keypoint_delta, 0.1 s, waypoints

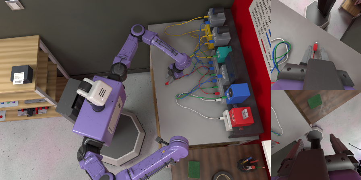R 112 1220 129, 0 100 0, -31 0 -95, 94. L 128 1468 627, -35 92 -18, -44 1 90, 30. Base. Camera 1528, -6 93 36, 100 7 0

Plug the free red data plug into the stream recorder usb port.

R500500500499501500501501500 L507534503488493495487493494 B500500500
